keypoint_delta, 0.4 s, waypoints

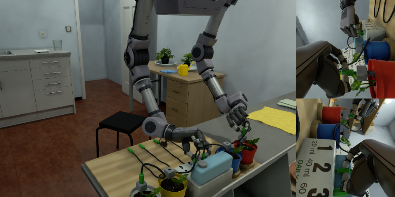R 204 436 647, 42 43 -80, 89 -36 28, 1, tips 13 33 108, 21 54 109, 5 45 62, -12 43 56, -28 40 51. L 381 394 765, 23 42 -88, 83 38 40, 1, tips 13 -33 108, 21 -54 109, 5 -44 63, -12 -42 56, -28 -39 52. Base. Camera 541, 0 32 95, 100 -1 0

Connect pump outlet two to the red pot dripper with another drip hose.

R500507500503499501495503499t504514494i499488492m500499501r500500500l500500500 L500506501496499498503503502t504486493i499512492m500500500r500500501l500500500 B500500500
